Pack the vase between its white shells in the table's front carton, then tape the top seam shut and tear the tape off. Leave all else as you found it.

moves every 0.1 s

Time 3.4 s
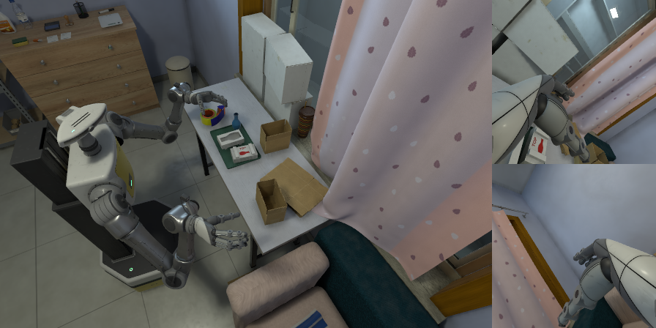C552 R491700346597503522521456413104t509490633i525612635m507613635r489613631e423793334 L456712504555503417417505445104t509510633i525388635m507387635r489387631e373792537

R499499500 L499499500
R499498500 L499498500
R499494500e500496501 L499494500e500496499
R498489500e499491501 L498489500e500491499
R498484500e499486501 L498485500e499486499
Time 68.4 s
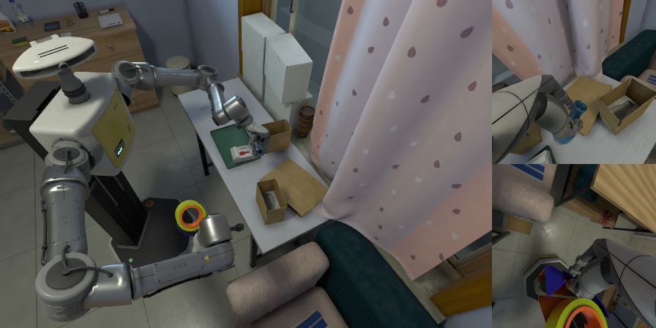C552 R458722344467564570481568429000t517542633i525556635m506557635r489555631e407645286 L512728442497595468401493488004t516464633i517436634m507452568r489453560e447695534

Rt495535481 L516498442513494499500e537491424
Rt495535481r499494497 L516498442513493499500e531488421
Rt495535481 L516498443512493499500e526480421
Rt495536481 L515499445512494499500e518477423
Rt495536481r501495498 L515498449511495499500e510480423
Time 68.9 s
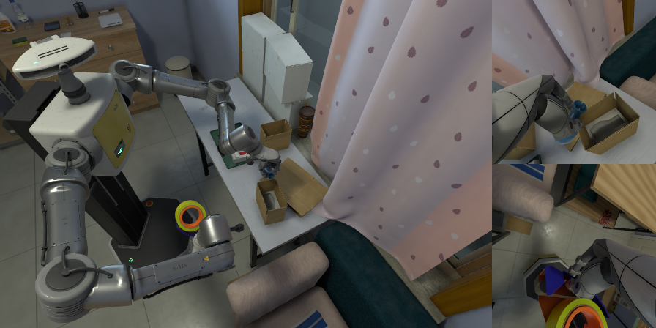C552 R458722344467564570481568429000t517542633i525556635m506556634r488555631e407645286 L521728412499599489403497476004t516464633i517436634m507452568r489453560e463687495

Rt495536481 L511498459509496499500e504484433
Rt495536481 L507498471507497499500
Rt495535481r500494497 L504497485504498499500
Rt495535481
Rt495536481
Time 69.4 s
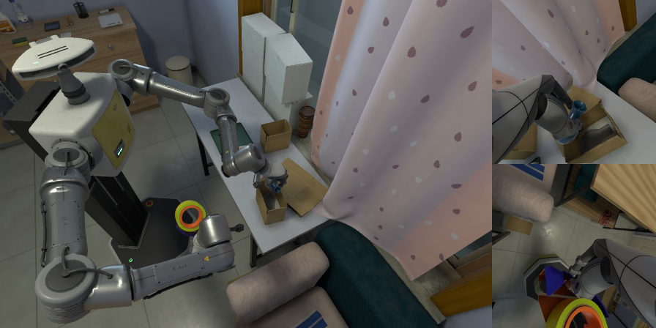C552 R458722344467564570481568429000t517542633i525556635m506557635r489555631e407645286 L525727399500600500404500471004t516464633i517436634m507452568r489453560e463682474

Rt495536481
Rt494536481
Rt494536481 L498499500
Rt494536481
Rt494535481 L499499502
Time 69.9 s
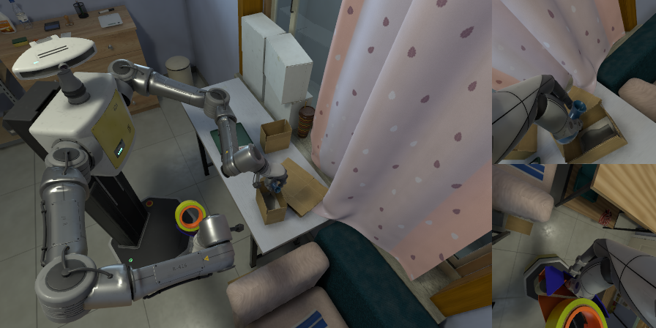C552 R458722344467563570481568429000t517542633i525556635m506557635r489555631e407645286 L525727399500600500404500471004t516464633i517436634m507452568r489453560e463682474

Rt494535481 L499499503
Rt494536481
Rt494536481
Rt494536481
Rt494535481i495478489 L499500501501500500500
Rt494535481 L499504500504500502500
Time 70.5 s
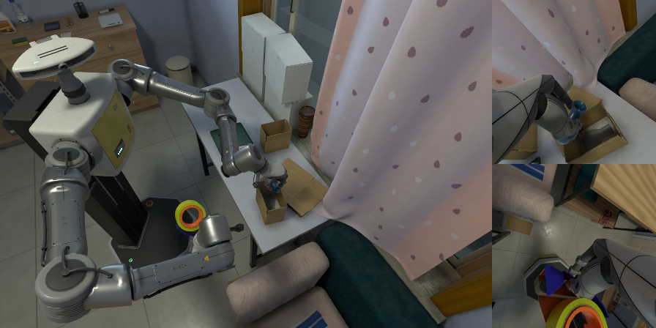C552 R458722344467563570481568429000t517542633i525556635m506556635r489555631e407645286 L525728399500600500404500471004t516464633i517436634m507452568r489453560e463682474

Rt494536481 L499508499508500503500
Rt494535481 L499514498512501505500
Rt494535481 L499518498514501506500
Rt494535481 L499521498512501505500
Rt494535481r500495498 L499524499509501503500
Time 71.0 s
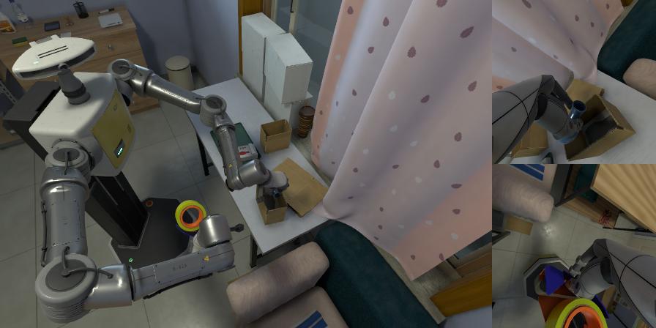C552 R458722344467564570481568429000t517542633i524556636m506556634r489555631e407645286 L525737398491598520404497472004t516464633i517436634m507452568r489453560e460681460

Rt494535481 L499528501
Rt494535481 L498529502
Rt494535481 L498530502
Rt494535481 L499529501e492511488
Rt494535481 L498527501e493506488
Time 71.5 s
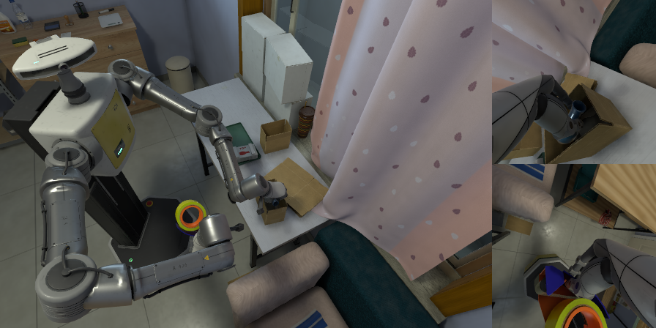C552 R458722344467564570481568429000t517542633i524556636m506556634r488555631e407645286 L525753399489596524404496472004t516464633i517436634m507452568r489453560e456689454

Rt494535481 L498523501e494503489
Rt493535481 L498520502e495502489
Rt493535481 L498516503e496502490
Rt493535481 L498510504e497501493
Rt493535481 L497506506e499501498
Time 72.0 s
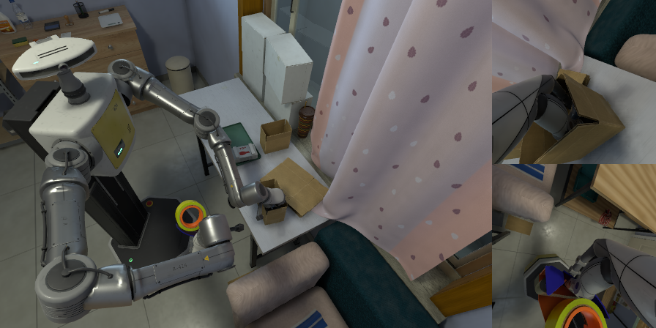C552 R458722344467563570481568429000t517542633i524556636m506556634r488555631e407645286 L525764399490597524404497472004t516464633i517436634m507452568r489453560e454689451

Rt493535481 L497502507e501501502
Rt493535481 L497501507
Rt493535481 L497501506
Rt493535481 L498501504t503483494i502516494
Rt493535481 L498500502t501496499i501504499
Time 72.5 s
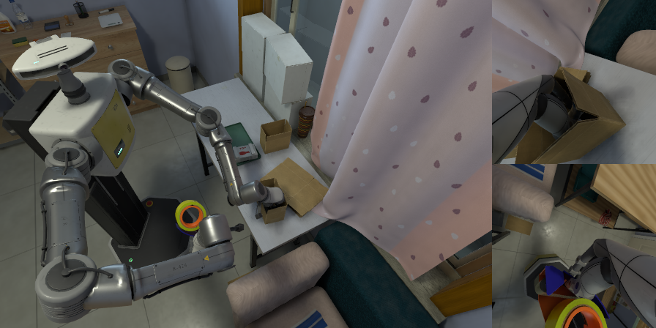C552 R458722344467564570481568429000t517542633i524556636m506556634r488555631e407645286 L525766401490597524404497472004t516464633i517436634m507452568r489453560e456690454

Rt493535481 Lt500501500i500499500
Rt493535481
Rt493535481 Li500499500
Rt493535481 Lt500500499
Rt493535481 Lt500503500i500497500
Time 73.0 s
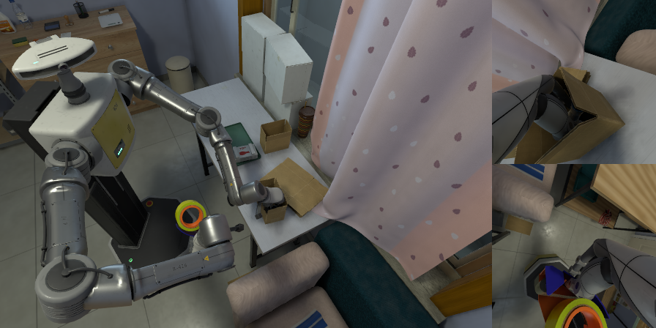C552 R458722344467563570481568429000t517542633i524556636m506556634r488555631e407645286 L525766401490597524404497472008t516466634i517433635m507452568r489453560e456690454

Rt493535481 Li500497500
Rt493535481 Lt500503500i500496500
Rt493535481 Lt500504500
Rt493535481r501494497
Rt493535481 Lt499505500i499496500
